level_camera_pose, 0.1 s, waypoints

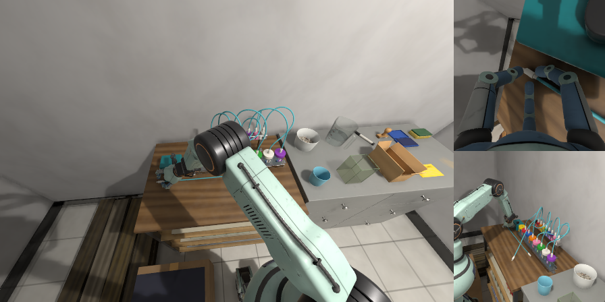R -334 723 415, -72 69 12, 68 73 -12, 25, tips 0 -21 147, 18 10 147, -18 10 147. Base. Head -6 50. Camera 1552, 0 77 64, 100 0 0
R417681354428569512568573488025t500500500i500500500m500500500 B500500500 E500500

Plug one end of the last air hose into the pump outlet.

R415684354428568512567573488025 E496500
